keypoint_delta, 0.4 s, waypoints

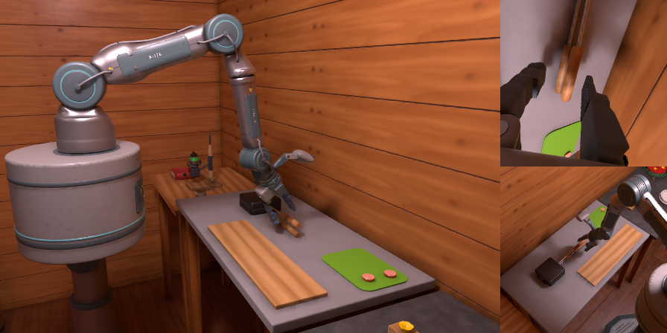R 136 475 1300, 50 79 36, 74 -60 30, 60. Base. Camera 568, 0 24 97, 100 0 0

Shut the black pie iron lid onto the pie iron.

R448426476500500499500501500
